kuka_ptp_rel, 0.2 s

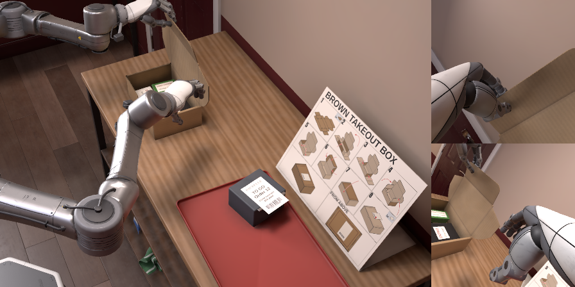R joints 66 59 -64 110 41 -39 50, 735 -108 229, 35 24 -91, 74 52 42, 75, tips 11 5 134, 25 97 136, 7 97 135, -11 97 131. L joints 59 53 -55 100 -1 -56 80, 823 217 297, 72 0 -69, -69 0 -72, 0, tips 18 -45 134, 25 -61 135, 6 -59 137, -12 -62 132. Torso joints 717. Base. Camera 278 -1297 1333, 30 65 -70, 90 -43 -1

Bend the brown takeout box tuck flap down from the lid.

R: PTP_REL {A1 0.02, A2 -0.07, A3 -0.05, A4 -0.16, A5 0.08, A6 0.08, A7 -0.09}
R: GRIP(75.7)
L: PTP_REL {A1 -6.31, A2 -2.72, A3 2.47, A4 -2.70, A5 -17.79, A6 4.19, A7 7.83}
L: GRIP(0.3)
L: SET_thumb({thumb_x 0.4, thumb_y -1.1, thumb_z -0.2})
L: SET_ring({ring_x -0.3, ring_y -1.1, ring_z -0.5})
